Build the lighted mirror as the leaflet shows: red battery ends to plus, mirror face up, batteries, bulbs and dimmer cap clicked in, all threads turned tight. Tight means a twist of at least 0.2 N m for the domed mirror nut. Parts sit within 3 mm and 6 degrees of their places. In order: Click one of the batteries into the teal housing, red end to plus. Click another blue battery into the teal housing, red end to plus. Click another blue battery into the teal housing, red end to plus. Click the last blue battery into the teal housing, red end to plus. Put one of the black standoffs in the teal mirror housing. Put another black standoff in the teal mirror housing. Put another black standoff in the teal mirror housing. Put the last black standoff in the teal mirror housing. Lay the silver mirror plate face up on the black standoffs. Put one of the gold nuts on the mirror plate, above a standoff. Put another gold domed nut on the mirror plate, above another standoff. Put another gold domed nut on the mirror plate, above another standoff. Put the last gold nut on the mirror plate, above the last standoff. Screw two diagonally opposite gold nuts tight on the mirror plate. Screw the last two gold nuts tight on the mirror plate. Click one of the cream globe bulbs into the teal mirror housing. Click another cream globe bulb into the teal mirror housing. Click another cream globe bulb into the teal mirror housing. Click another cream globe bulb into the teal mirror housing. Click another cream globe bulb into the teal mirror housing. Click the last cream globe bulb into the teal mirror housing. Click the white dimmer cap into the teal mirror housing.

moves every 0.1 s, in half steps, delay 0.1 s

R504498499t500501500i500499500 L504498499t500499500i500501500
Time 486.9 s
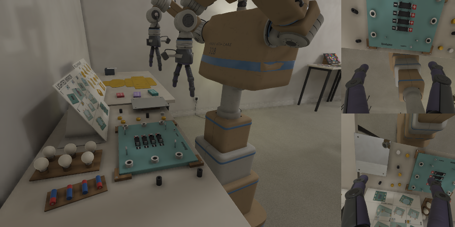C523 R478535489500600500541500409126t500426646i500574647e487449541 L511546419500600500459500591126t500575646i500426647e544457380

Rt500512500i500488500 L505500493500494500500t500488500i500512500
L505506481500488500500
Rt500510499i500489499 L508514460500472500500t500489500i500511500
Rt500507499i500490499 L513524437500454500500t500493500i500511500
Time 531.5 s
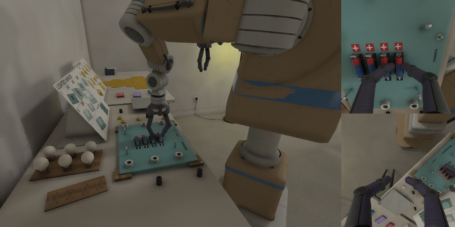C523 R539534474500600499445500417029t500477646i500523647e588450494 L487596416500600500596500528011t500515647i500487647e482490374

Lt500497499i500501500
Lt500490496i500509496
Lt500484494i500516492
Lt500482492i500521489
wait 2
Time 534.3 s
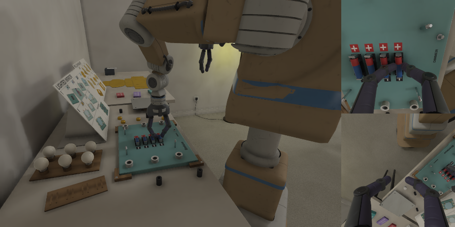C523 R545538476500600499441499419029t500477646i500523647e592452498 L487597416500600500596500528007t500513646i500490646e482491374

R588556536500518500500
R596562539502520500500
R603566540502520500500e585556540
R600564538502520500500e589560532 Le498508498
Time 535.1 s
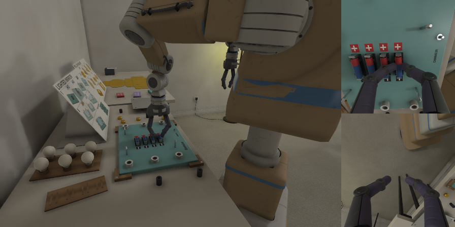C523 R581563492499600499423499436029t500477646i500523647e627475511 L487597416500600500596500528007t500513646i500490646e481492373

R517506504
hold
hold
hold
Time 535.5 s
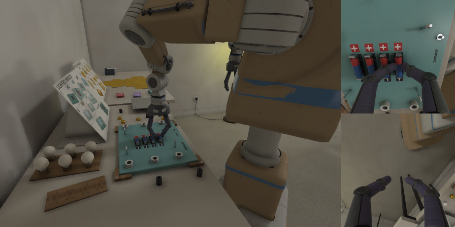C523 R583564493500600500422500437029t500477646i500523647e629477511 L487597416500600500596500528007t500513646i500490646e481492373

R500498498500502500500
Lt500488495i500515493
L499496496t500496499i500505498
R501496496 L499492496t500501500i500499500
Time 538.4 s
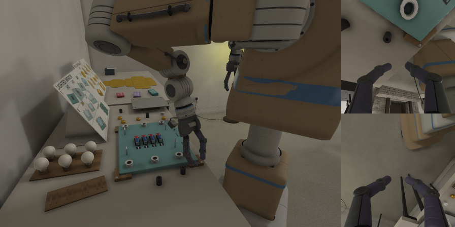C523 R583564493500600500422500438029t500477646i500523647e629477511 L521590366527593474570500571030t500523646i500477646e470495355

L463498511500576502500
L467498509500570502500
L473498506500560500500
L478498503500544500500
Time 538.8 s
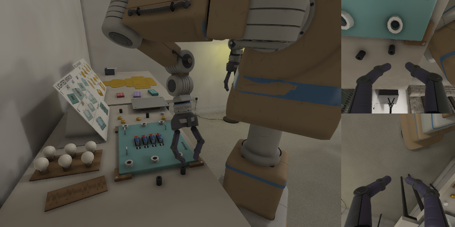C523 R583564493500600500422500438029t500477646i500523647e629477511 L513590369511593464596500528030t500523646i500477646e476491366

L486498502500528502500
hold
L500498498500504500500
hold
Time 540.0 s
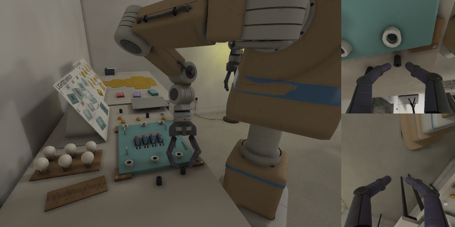C523 R583564493500600500422500438029t500477646i500523647e629477511 L511600369504593462599500511030t500523646i500477646e479499370

hold
hold
hold
Lt500495500i500505500
hold
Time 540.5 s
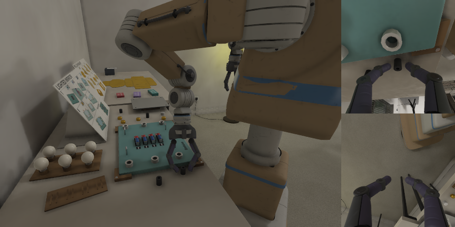C523 R583564493500600500422500438029t500477646i500523647e629477511 L510601369504593463599500511030t500523646i500477646e479499370

Lt500495500
Lt500495500i500505500
Lt500495500i500505500
Lt500495500i500505500
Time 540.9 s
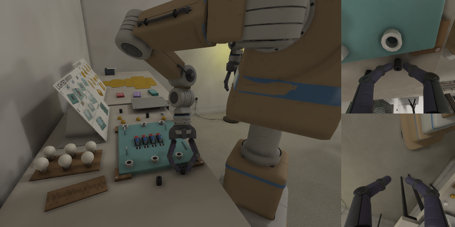C523 R583564493500600500422500438029t500477646i500523647e629477511 L510601369504593463599500511017t500516646i500483647e479499370

Lt500499499i500501499
Lt500494497i500508496
Lt500490495i500516493
Lt500487495i500519492
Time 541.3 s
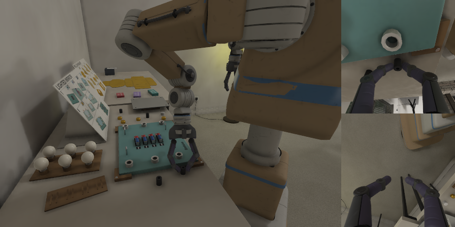C523 R583564493500600500422500438029t500477646i500523647e629477511 L510601369504593463599500511014t500515646i500484646e479499370

L502492498
L502482498t500488495i500517493
L500464500502496500500
L499444504502486500500e486456490
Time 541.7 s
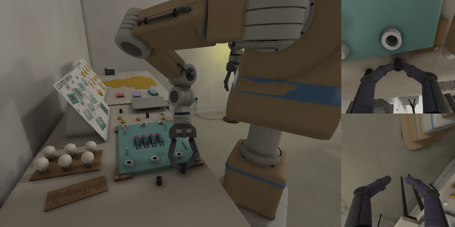C523 R583564493500600500422500438029t500477646i500523647e629477511 L511599369504593463599500511012t500514646i500486645e478496369

L495430523500474500500e488446488
L489426550500466500500e495442493
L483442575500462500500
L479466594498458498500
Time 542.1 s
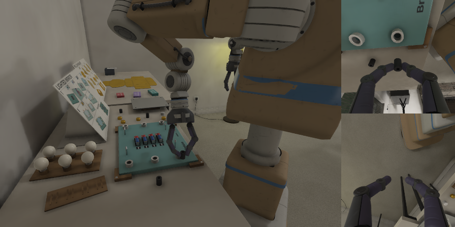C523 R583564493500600500422500438029t500477646i500523647e629477511 L509585377511593466595500530012t500514646i500486645e477485367

L480484598498462498500
L484494585500468500500
L487498564502474502500
L492500542502482502500
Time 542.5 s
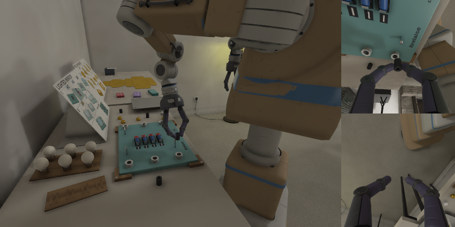C523 R583564493500600500422500438029t500477646i500523647e629477511 L505582396520593468584500554012t500514646i500486645e482486374

L495500521
L499498506502498500500
hold
hold
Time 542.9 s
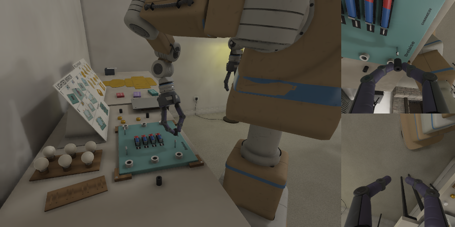C523 R583564493500600500422500438029t500477646i500523647e629477511 L504582401522593470581500558012t500514646i500486645e484487375

L497512496
L497524496
L499522496
L501516496
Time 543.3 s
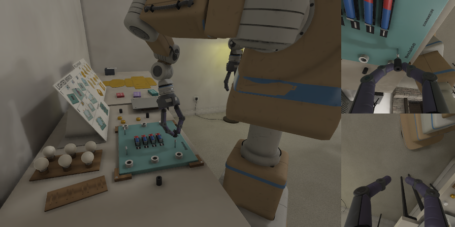C523 R583564493500600500422500438029t500477646i500523647e629477511 L504585401522593470581500558012t500514646i500486645e484490376

L501512496
L499512496
L499518496
L502524498
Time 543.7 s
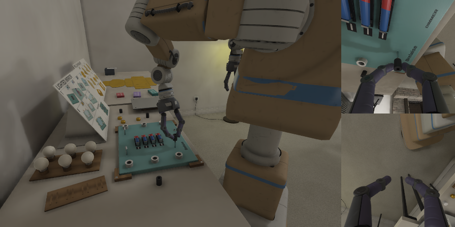C523 R583564493500600500422500438029t500477646i500523647e629477511 L504589401522593470581499558012t500514646i500486645e484492376

L502526498
L500528498
L500522498
L499516496
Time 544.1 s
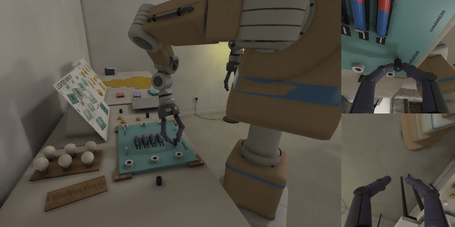C523 R583564493500600500422500438029t500477646i500523647e629477511 L504595401522593470581499558012t500514645i500486645e486496378

L499508496
L500504498
hold
hold
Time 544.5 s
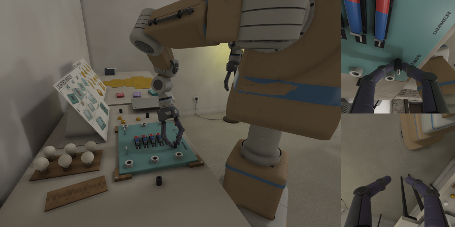C523 R583564493500600500422500438029t500477646i500523647e629477511 L504597401522593470581500558012t500514645i500486645e486497378

hold
L499496496t500494497i500508497
L501494496t500499500i500501500
L502484498t500502500i500498500
L501474496t500504500i500496500
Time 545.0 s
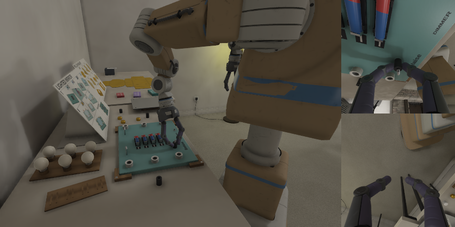C523 R583564493500600500422500438029t500477646i500523647e629477511 L504596401522593470581500558015t500516646i500484646e486496377

L499460494t500507500i500493500
L498452486500500502500t500507500
L490450459503498504500
L481456426507500503500i500498501
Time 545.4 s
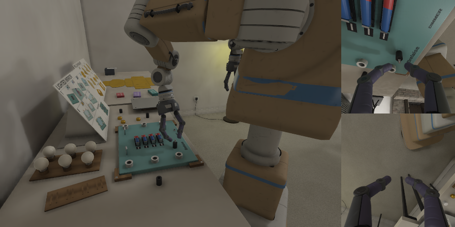C523 R583564493500600500422499438029t500477646i500523647e629477511 L503587398520594472581500559029t500523646i500478646e481490373

L471468397509500505500
L467482383509500505500
L466496378507500505500
L469504383507500505500
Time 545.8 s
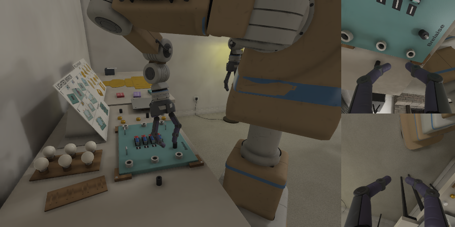C523 R583564492500600500422500438029t500477646i500523647e629477511 L496583375516596478581500559030t500524646i500477647e467484350

L472514393507500505500
L477522412507500505500
L486526443505500503500
L494524473503500504500
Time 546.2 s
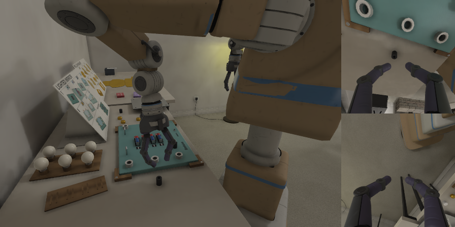C523 R583564492500600500422499438029t500477646i500523647e629477511 L491588357513598483581499559030t500524646i500477647e463487331

L499514492
hold
hold
hold
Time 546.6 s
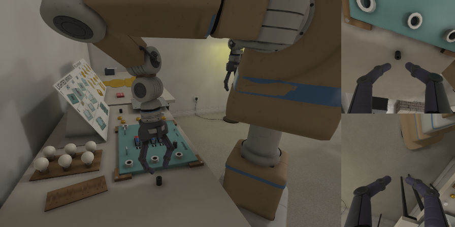C523 R583564493500600500422500438029t500477646i500523647e629477511 L491590356512598484581500559030t500524646i500477647e463488331

hold
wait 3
L502510500
L502522498
L502536498e500540500
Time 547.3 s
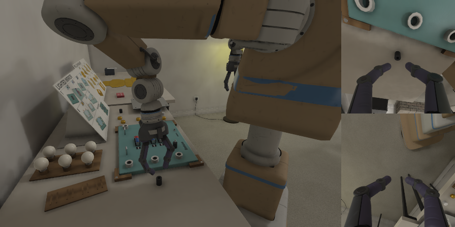C523 R583564493500600500422500438029t500477646i500523647e629477511 L491592357512598483581500559030t500524646i500477647e463490331

L502546498e502554500
L502542498e502542500
L500526498e502524502
L500512498
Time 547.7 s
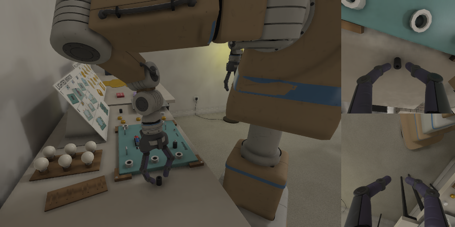C523 R583564493500600500422500438029t500477646i500523647e629477511 L491601357512598483581500559030t500524646i500477647e463498331

L502502498
hold
hold
Lt500496500i500506500
L501498496
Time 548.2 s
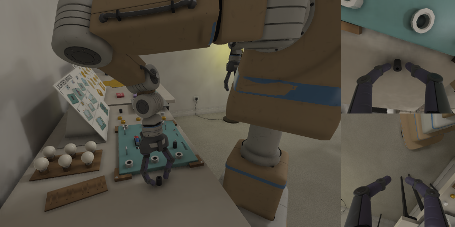C523 R583564493500600500422500438029t500477646i500523647e629477511 L491601357512598483581500559028t500523646i500478647e463499331

Lt500496501i500506500
Lt500496501i500506500
Lt500495500i500506500
Lt500494500i500506500
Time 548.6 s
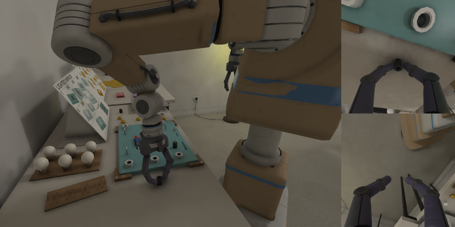C523 R583564493500600500422500438029t500477646i500523647e629477511 L491601356512598483581500559016t500517647i500485647e463499331

Lt500498499i500502499
Lt500494497i500509496
Lt500490495i500516492
L502496498t500486494i500520490
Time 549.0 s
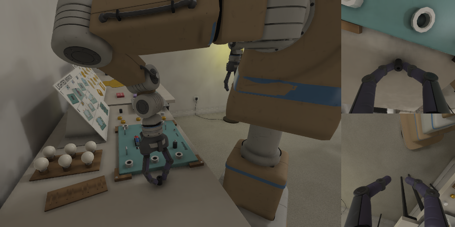C523 R583564493500600500422500438029t500477646i500523647e629477511 L491601356512598483581500559012t500516646i500487646e463499331

L502484498i500519491
L498466500500498500500
L489442510500488500500i500518492
L477424522500476498500
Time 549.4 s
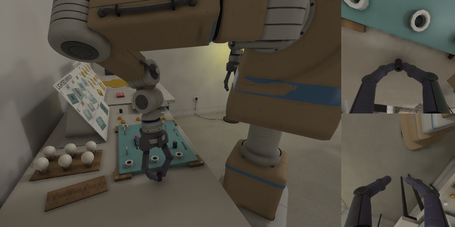C523 R583564493500600500422500438029t500477646i500523647e629477511 L490594357512598484579500561011t500515646i500487646e463494330

L452428543500468498500
L427444567500466500500
L411466584500464500500
L408484588500464500500
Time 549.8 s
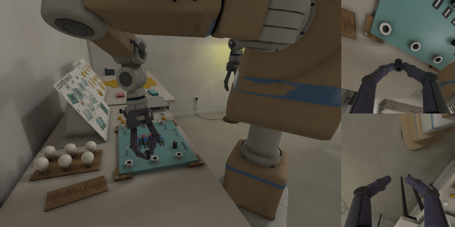C523 R583564492500600500422500438029t500477646i500523647e629477511 L476583371517598488561500579011t500515646i500487646e463487333

L417496581500466500500
L425498571500470502500
L447498550500478502500
L466498531500486502500
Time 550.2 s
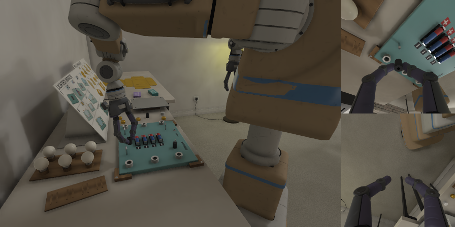C523 R583564493500600500422500438029t500477646i500523647e629477511 L460582386520598491543500590011t500515646i500487646e466488348

L485500510
L494500501
hold
hold
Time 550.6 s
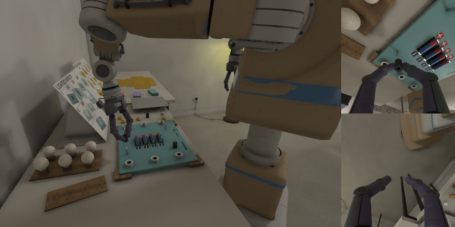C523 R583564493500600500422500438029t500477646i500523647e629477511 L458582388519598491541500591011t500515646i500487646e467489350

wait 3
L503498495
hold
L501498496
hold
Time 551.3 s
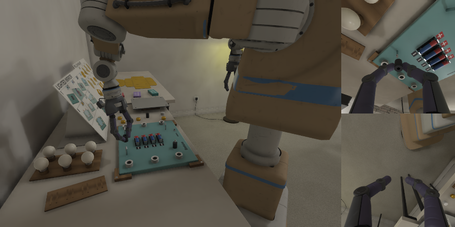C523 R583564493500600500422500438029t500477646i500523647e629477511 L458582388519598491541500591011t500515646i500487646e467489350

hold
L499510494
L499522492
L499522494
L501516496
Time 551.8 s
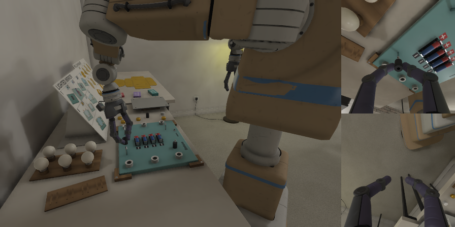C523 R583564493500600500422500438029t500477646i500523647e629477511 L458586387519598491541500591011t500515646i500487646e467491351

L501512496
L501512496
L501518496
L502524498
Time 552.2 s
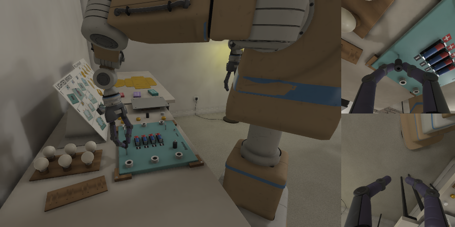C523 R583564493500600500422500438029t500477646i500523647e629477511 L458589387519598491541500591011t500515646i500487646e468494351

L500526498
L502526498
L499522496
L499516496
